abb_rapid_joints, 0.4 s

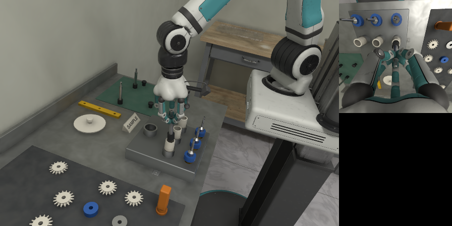R joints -36 17 122 1 50 4, 386 240 202, -12 -8 -99, 84 52 -14, 8, tips 0 -12 146, 12 -4 146, 8 10 146, -7 9 146, -11 -4 146. Torso joints 734. Base. Camera 274 879 638, 15 -82 -54, -95 -27 15
MoveAbsJ [-36.0,16.9,121.5,0.5,49.5,4.1], vmax, fine, tool0;
g_MoveTo 7.9;
Set_thumb [0.0,-11.9,145.7];
Set_index [11.7,-3.9,146.1];
Set_middle [7.5,9.6,146.4];
Set_ring [-7.0,9.5,146.3];
Set_little [-11.2,-3.6,146.2];
Set_torso [734.4];
Set_base [0.0,0.0,0.0];

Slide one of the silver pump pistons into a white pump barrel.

MoveAbsJ [-35.9,17.8,121.6,0.9,48.7,3.4], vmax, fine, tool0;
g_MoveTo 0.0;
Set_thumb [0.0,2.3,137.4];
Set_index [-9.3,2.9,131.2];
Set_middle [-5.8,-8.1,131.7];
Set_ring [5.9,-7.9,131.5];
Set_little [9.6,3.1,131.5];
Set_base [0.1,0.0,0.0];
